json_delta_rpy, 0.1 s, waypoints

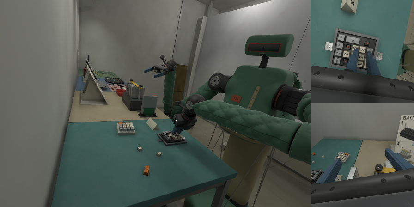R 564 -468 295, 93 13 -35, 18 -98 12, 110. L 586 -71 46, -5 -43 -90, -99 12 0, 21. Base. Camera 1094 442 391, -54 -80 -28, -84 51 15

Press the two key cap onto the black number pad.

{"right": {"position": {"x": 0.2, "y": 0.1, "z": -0.1}, "rotation": {"roll": 0.0, "pitch": -0.1, "yaw": 0.0}}, "left": {"position": {"x": -0.1, "y": 0.2, "z": -0.3}}}
